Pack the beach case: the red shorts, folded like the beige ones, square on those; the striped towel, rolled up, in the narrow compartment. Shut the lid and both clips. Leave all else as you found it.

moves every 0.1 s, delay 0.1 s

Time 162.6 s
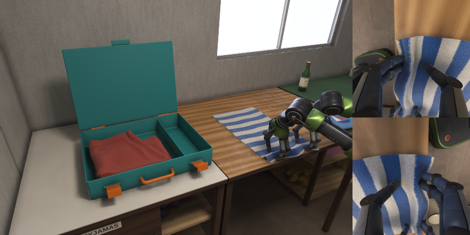C527 R639647474501600498540498408043t500468645i512531647m488526647e731605451 L600647458501600498460503592040t500531645i512475647m488474646e674615394

Rt500510498i500493498m500493498 Lt500497499i500503499m500502500
Rt500520495i500486497m500486496 Lt500489498i500508498m500506499
Rt500526491i500480495m500482494 Lt500482495i500513496m500511497
Rt500517494i500486497m500487496 Lt500481495i500514496m500513497
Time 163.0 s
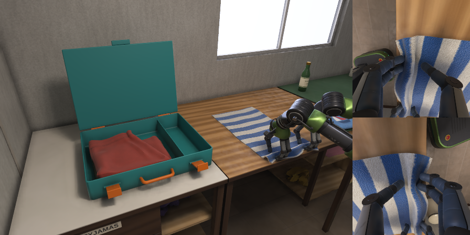C527 R640648474500600498540498408021t500481642i512522645m488516644e731605450 L601648457501600498460502592030t500526644i512479646m488477646e674616393

Rt500505500i500494500m500494500 Lt500490497i500508498m500508498
Rt500498504i500500502m500499502 Lt500499501i500503501m500503501
Rt500496504i500502502m500500502 Lt500502503i500500502m500500502
Lt500503503m500498502
Ri500501501m500501501
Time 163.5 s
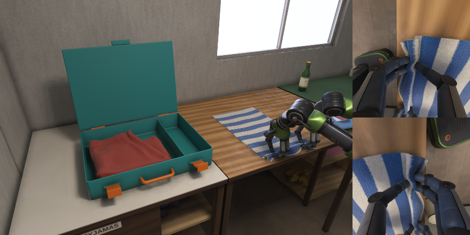C527 R640647474500600498540498408009t500487643i512515645m488510645e732605450 L601648457501600498460503592012t500516643i512488645m488486645e674616393

Rt500498501i500501501m500501501 Lt500502501i500500501m500499501
Rt500497501i500502501 Lt500502501i500499501
Rm500501501 Lm500499501
Rt500498501 Lt500502501
Rt500498501m500502501 Lt500502501
R501500500501500500500i500502501 L501500500501500500500
R501499501503500501500t500498501 L501499500503500501500t500502501
R501499501506500502500t500497501i500502501m500503501 L501499501506500502500t500503501i500498501m500498501
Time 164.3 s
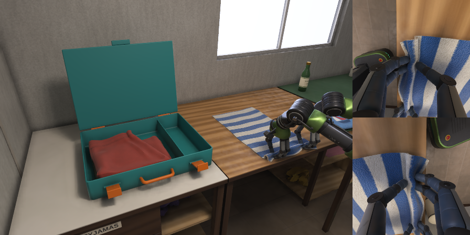C527 R639647474500600499540499408013t500484644i512517646m488511646e731605450 L601647457501600498460502592014t500518644i512487646m488485646e674616393

R501498501508500504500t500494501i500505501m500507501 L501498501509500504500t500506501i500493501m500494501
R501498501510500505500t500492500i500506500m500511500 L501498501511500505500t500507501i500489501m500492501
R501498500511500505500t500490500i500509500m500514500 L501497500511500505500t500508500i500487500m500490500
R501497499512500505500t500494500i500506500m500510500 L501497499511500505500t500505500
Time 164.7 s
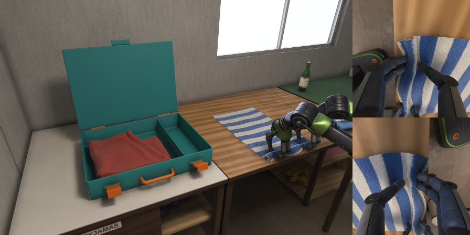C527 R639647475496600508539509409026t500477645i512521646m488519646e733606449 L601647458497600509461491591027t500524646i512480647m488480647e677617390

R502498499512500505500t500495500i500508500m500510500 L502497498512500505500t500505500i500490500m500491500
R503498497512500505500t500496500i500508500m500509500 L502498496512500505500t500504500i500491500m500491500
R504498494511500505500i500508500m500509500 L503498494511500504500m500492500
R504498492509500504500i500507501 L504499493509500504500i500495500m500494500
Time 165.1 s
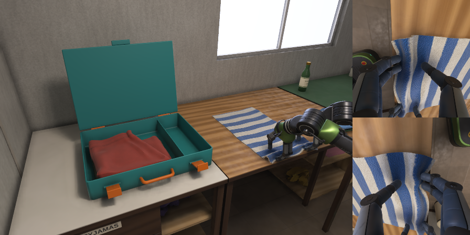C527 R639646475490597523538525411042t500470645i512529646m488529646e737609446 L601646458491597523462476589042t500530646i512470646m488471646e682619386

R504499493506500503500m500505501 L504499493506500503500m500495500
R503500495504500501500 L503500495504500502500
Ri500503501m500502501 Li500498501
L502500499m500498501
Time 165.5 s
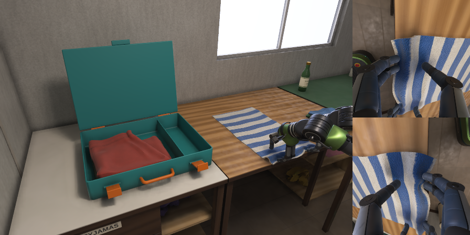C527 R640645472487595530538532413046t500469645i512532646m488533646e740610444 L601645456488595530463468587046t500531645i512468646m488468646e687620382

Ri500502501m500501501 Li500499501m500499501
Ri500502501m500501501 Li500499501
Rm500500501
R501500500i500501501 L501499500i500500501m500500501
R501497500m500500501 L501497500
R502495498501500501500 L502495498501500500500
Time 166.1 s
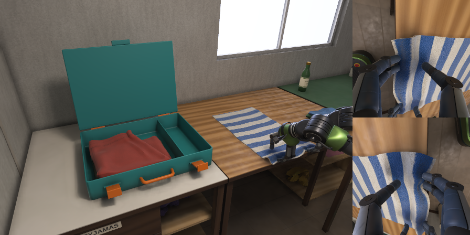C527 R640645472487595530538533413045t500469645i512531647m488532647e740610443 L601645455488595530463468587045t500531645i512469647m488469647e687621382

R504494494503500502500i500501500m500499500 L504493494503500501500
R506496490505500503500i500499499 L506495490505500502500i500501500m500501500
R507501487508500504500i500498499m500498499 L507500487508500504500m500502499
R507506487511500505500 L507506487511500505500i500502499
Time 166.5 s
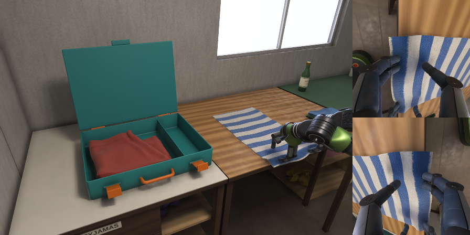C527 R641644470485593534537537415045t500469645i512531647m488531647e741611442 L602643453486593533463464586045t500531645i512469647m488469647e689621380

R506510488512500505500 L506510488512499505500i500501499
R505512491512500505500 L504512491512500505500
R503514494511500505500 L503514494511500505500
R502516497510500504500 L502516498510500505500
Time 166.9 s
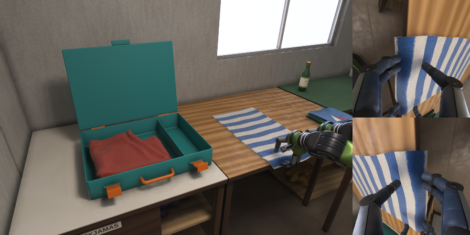C527 R643647467480586546534551421044t500469645i512530646m488530647e745613440 L604647450481587546466450580043t500531645i512470646m488470646e697622375

R502517499510500504500 L502517499510500504500
R502514497509500504500 L503514497509500504500
R504510493508500504500 L504510493508500504500
R505505491507500503500 L505505490507500503500
